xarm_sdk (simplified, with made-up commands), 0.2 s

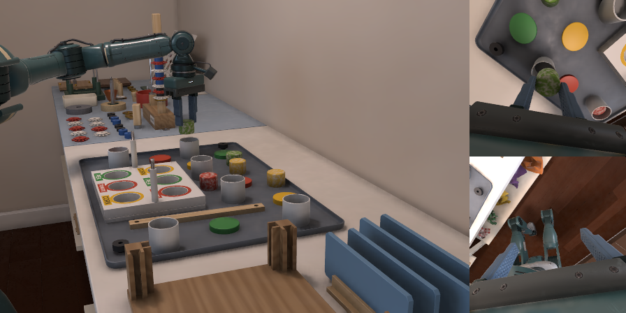R 269 -174 296, -1 0 -100, 0 -100 0, 110. L 324 659 113, 0 -1 -100, -42 -91 1, 41. Base. Camera 860 -733 448, -26 92 -29, 96 27 -2
right.set_servo_cartesian([268.9, -174.5, 296.0, -179.9, 0.3, 0.0])
right.set_gripper_position(850)
left.set_servo_cartesian([324.2, 659.0, 112.8, 179.7, -0.1, -25.0])
left.set_gripper_position(317)
base.move(0.0, 0.0, 0.0)

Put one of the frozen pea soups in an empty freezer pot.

right.set_servo_cartesian([268.8, -174.6, 296.0, -179.9, 0.3, 0.0])
left.set_servo_cartesian([327.6, 667.4, 109.8, 180.2, 0.0, -25.0])
left.set_gripper_position(287)
base.move(-0.2, -0.1, 0.0)
